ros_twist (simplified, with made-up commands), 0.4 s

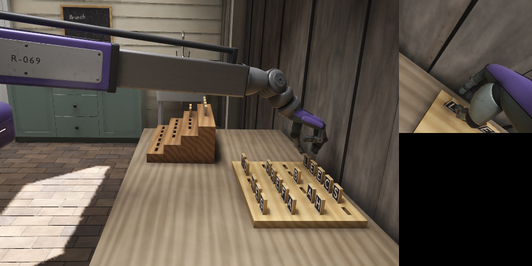R 884 334 74, 10 0 -99, 99 0 10, 21, tips 15 29 122, 24 65 123, 6 66 123, -9 31 78, -18 32 70. Base. Camera 526 -543 382, 5 96 -29, 100 -4 3

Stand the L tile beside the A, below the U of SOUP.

twist: {linear: {x: 0.000, y: 0.000, z: -0.043}, angular: {x: 0.00, y: 0.00, z: 0.00}}
gripper: {position: 0.021}
thumb: {thumb_x: 0.000, thumb_y: 0.000, thumb_z: 0.000}
index: {index_x: 0.000, index_y: 0.000, index_z: 0.000}
middle: {middle_x: 0.000, middle_y: 0.000, middle_z: 0.000}
ring: {ring_x: 0.000, ring_y: 0.000, ring_z: 0.000}
little: {little_x: 0.000, little_y: 0.000, little_z: 0.000}
cmd_vel: {linear: {x: 0.000, y: 0.000}, angular: {z: 0.000}}
